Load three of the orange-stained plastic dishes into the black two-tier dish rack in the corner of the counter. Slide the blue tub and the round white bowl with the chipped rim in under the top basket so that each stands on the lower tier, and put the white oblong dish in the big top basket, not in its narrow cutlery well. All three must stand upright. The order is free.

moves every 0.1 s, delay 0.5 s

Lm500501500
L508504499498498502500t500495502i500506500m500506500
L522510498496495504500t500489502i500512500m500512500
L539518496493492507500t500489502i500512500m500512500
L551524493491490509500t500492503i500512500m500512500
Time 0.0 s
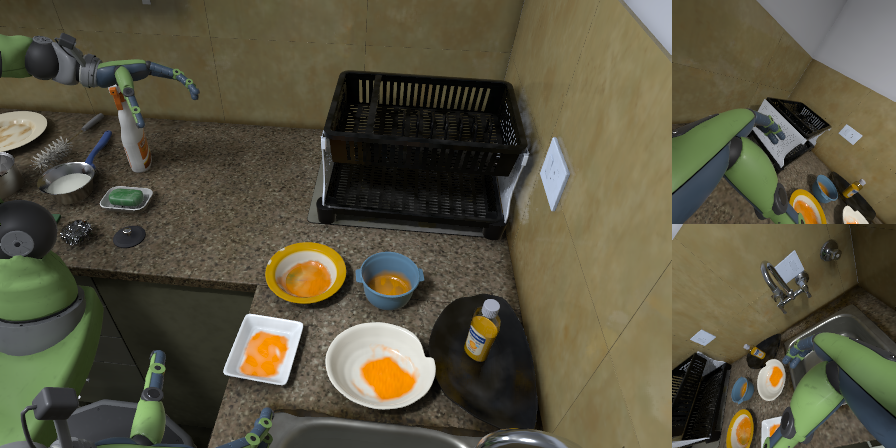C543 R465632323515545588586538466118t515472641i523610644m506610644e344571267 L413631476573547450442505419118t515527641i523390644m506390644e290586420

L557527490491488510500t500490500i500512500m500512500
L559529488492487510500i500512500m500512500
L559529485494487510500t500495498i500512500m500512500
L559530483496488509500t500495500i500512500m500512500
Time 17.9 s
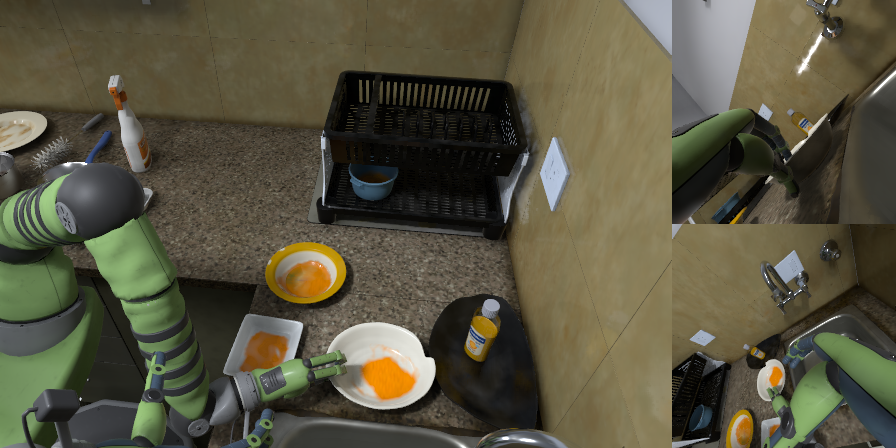C543 R466633323515545588586538466118t515472641i523610644m506610644e344571267 L498710374563560550434575493024t515479647i523440644m506439644e423609377

Lt500495500i500506500m500505500
Lt500501500i500506500m500505500
Lt500502500i500506500m500505500
Li499501500m500506500
Lm500506500
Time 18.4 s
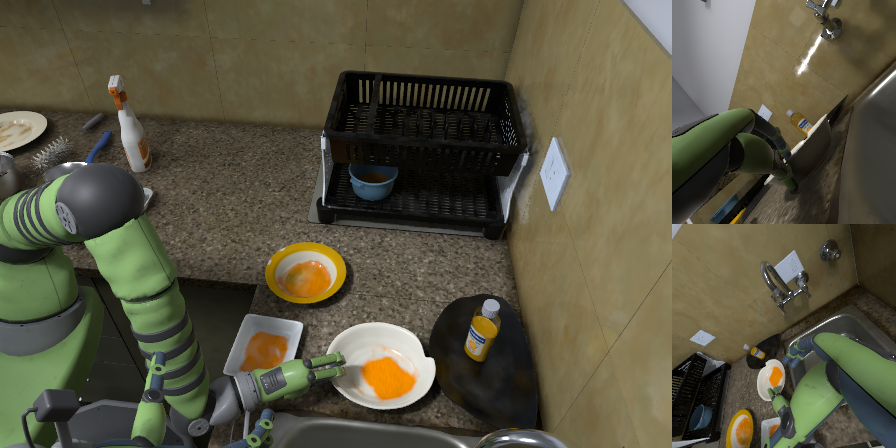C543 R466633323515545588586538466118t515472641i523610644m506610644e344571267 L498710374563560550434575493013t515474647i524445644m506445644e423609377

Lt501495500i499505498m500501499
Lt501484500i498511496m499503497
Lt502475498i497515493m499506495
Lt501475497i496515492m499508495
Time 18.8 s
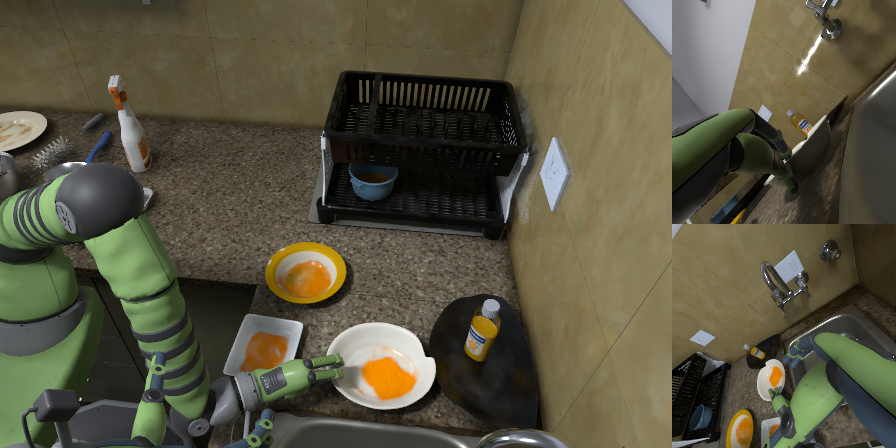C543 R466633323515545588586538466118t515472641i523610644m506610644e344571267 L498710374563560550434575493009t515475647i524451645m506450644e422609377

Lt502478497i496517492m500509495
Lt502481497m500510495
L500498502i496518491
L499486502500499498500
L499471502501499495500
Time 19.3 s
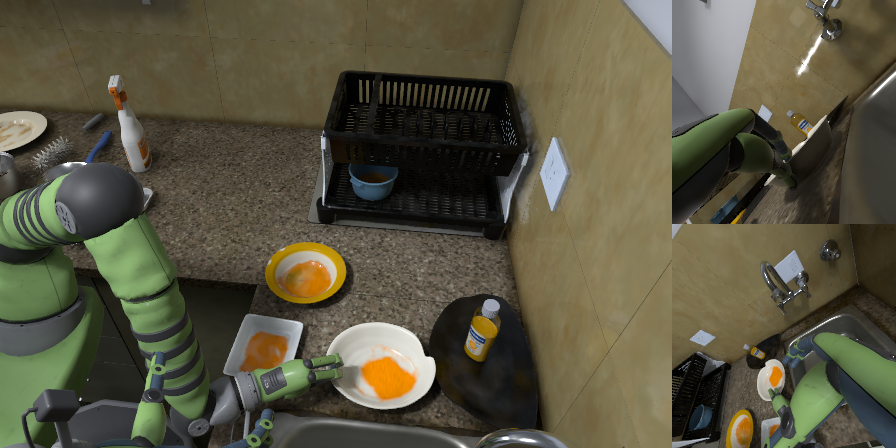C543 R466633322515545588586538466118t515472641i523610644m506610644e344571267 L498710374563560549434575493002t515469647i523452644m506451644e422609376

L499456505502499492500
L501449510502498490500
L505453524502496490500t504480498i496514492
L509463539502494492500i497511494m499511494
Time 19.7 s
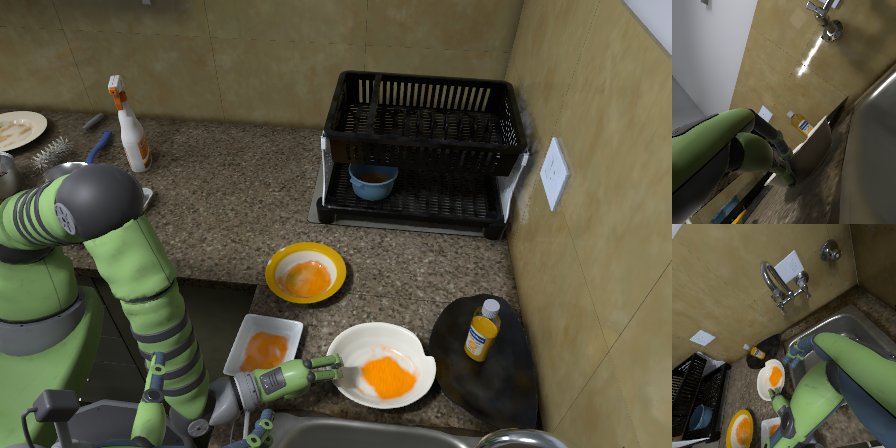C543 R466633322515545588586538466118t515472641i523610644m506610644e344571267 L498710374564559550435576494000t514467647i524452644m507451644e422609376

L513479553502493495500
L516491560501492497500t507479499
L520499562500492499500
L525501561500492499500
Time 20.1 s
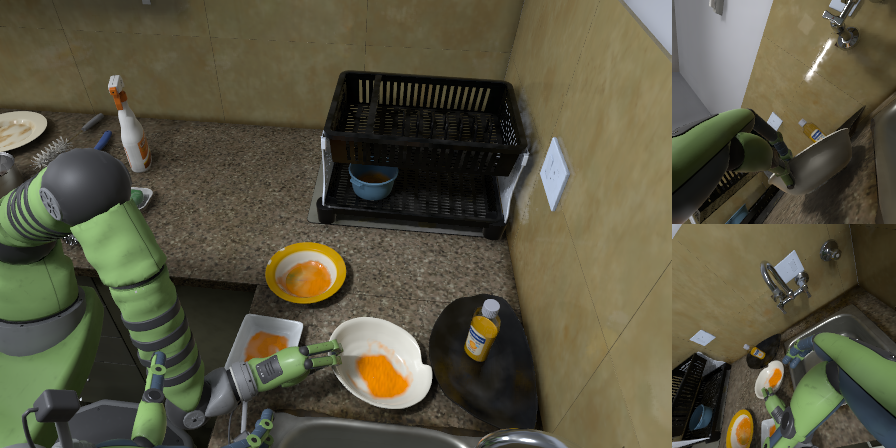C543 R466633323515545588586538466118t515472641i523610644m506610644e344571267 L499695376568552552442581495000t512468646i522457643m507451645e417601379

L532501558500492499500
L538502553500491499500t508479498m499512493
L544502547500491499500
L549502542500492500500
